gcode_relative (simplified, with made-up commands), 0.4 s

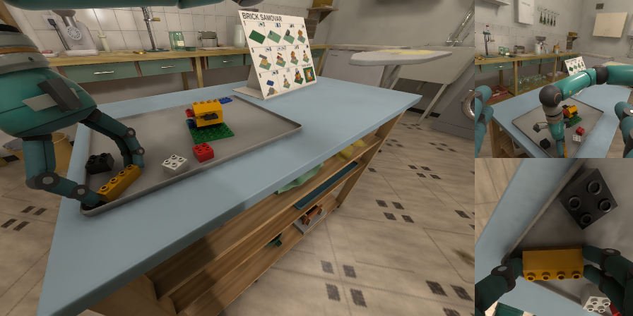R 428 -55 805, -23 -13 -96, 51 -86 0, 61, tips 0 -40 146, 12 38 147, -12 38 147. L 377 175 1135, 46 -89 -7, -89 -46 4, 126, tips 0 75 145, 12 -74 147, -12 -74 147. Base. Head -46 38. Camera 163 -62 979, 55 -57 -61, -72 -70 0

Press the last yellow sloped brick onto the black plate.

T1 G91 G1 X-0.1 Y-1.4 Z8.0 A0.0 B0.0 C0.0 S42.7
T1 M100 (thumb) 0.0 21.6 -5.8
T1 M100 (index) 0.0 -17.2 -2.5
T1 M100 (middle) 0.0 -17.1 -3.6
